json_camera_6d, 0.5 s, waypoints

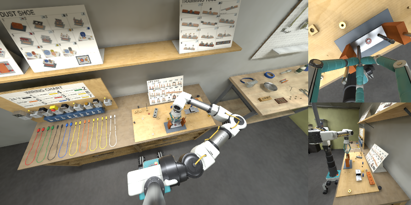R 184 172 965, 3 56 83, 66 61 -44, 5, tips 0 -8 198, 7 5 198, -8 5 198. Base. Camera 1085, 0 -54 -84
{"arm": {"position": [0.184, 0.172, 0.965], "rotation": [0.751, -0.559, 0.352, 0.660, 0.613, -0.435], "gripper": 0.005, "thumb": [0.000, -0.008, 0.198], "index": [0.007, 0.005, 0.198], "middle": [-0.008, 0.005, 0.198]}, "base": [0.000, 0.000, 0.000]}

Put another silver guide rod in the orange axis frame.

{"arm": {"position": [0.184, 0.171, 0.967], "rotation": [0.751, -0.559, 0.351, 0.659, 0.614, -0.435], "gripper": 0.000, "thumb": [0.000, 0.002, 0.194], "index": [-0.007, -0.004, 0.192], "middle": [0.007, -0.002, 0.192]}, "base": [0.000, 0.000, 0.000]}
